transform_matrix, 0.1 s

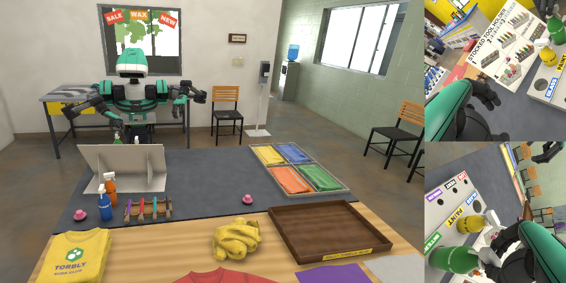R 560 -105 216, 47 -3 -88, 6 100 0, 12, tips 15 33 123, 23 61 125, 6 61 124, -10 43 56, -22 42 51. L 499 276 290, 12 3 -99, -82 57 -8, 44, tips 14 -17 125, 24 -76 125, 7 -76 125, -10 -40 66, -21 -39 59. Base. Camera 2033 92 806, -88 24 -41, 25 97 4
right matrix: -0.882 0.055 0.469 0.560 0.048 0.998 -0.029 -0.105 -0.469 -0.003 -0.883 0.216; gripper: 0.012; thumb: 0.015 0.033 0.123; index: 0.023 0.061 0.125; middle: 0.006 0.061 0.124; ring: -0.010 0.043 0.056; little: -0.022 0.042 0.051
left matrix: -0.563 -0.818 0.120 0.499 -0.822 0.569 0.025 0.276 -0.089 -0.085 -0.992 0.290; gripper: 0.044; thumb: 0.014 -0.017 0.125; index: 0.024 -0.076 0.125; middle: 0.007 -0.076 0.125; ring: -0.010 -0.040 0.066; little: -0.021 -0.039 0.059
base: 0.000 0.000 0.000

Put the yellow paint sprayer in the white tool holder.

right matrix: -0.881 0.055 0.469 0.560 0.047 0.998 -0.029 -0.105 -0.470 -0.003 -0.883 0.212; gripper: 0.000; thumb: 0.017 0.056 0.114; index: 0.021 0.048 0.120; middle: 0.006 0.052 0.120; ring: -0.011 0.042 0.056; little: -0.021 0.042 0.051
left thumb: 0.015 -0.017 0.125
